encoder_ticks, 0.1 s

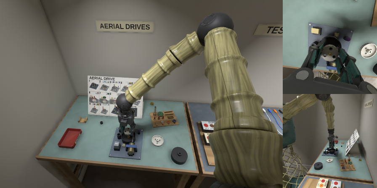R joints 117 36 33 118 -85 -45 -71, 624 -205 926, -1 0 -100, -65 -76 1, 49. Torso joints 775. Base. Head -28 39. Camera 126 -40 1634, 69 -36 -63, -46 -89 0
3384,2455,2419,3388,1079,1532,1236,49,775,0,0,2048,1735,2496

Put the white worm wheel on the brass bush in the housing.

3360,2448,2415,3378,1056,1547,1251,38,774,0,0,2048,1735,2496
